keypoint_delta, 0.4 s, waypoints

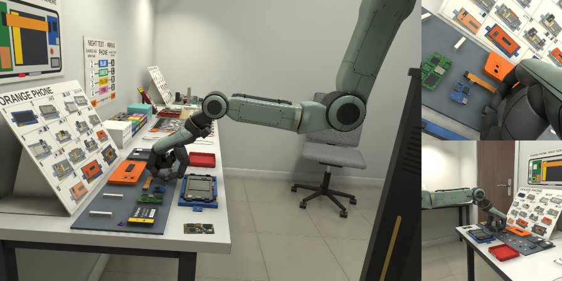R -102 358 811, 0 100 0, -100 0 10, 0, tips 22 42 128, 25 70 131, 8 53 79, -13 49 70. Base. Camera 376, 2 27 96, 100 -8 0

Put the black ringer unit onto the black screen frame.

R545486516496500500505500499t501505498i501496498m500501497r500501497 B500500500
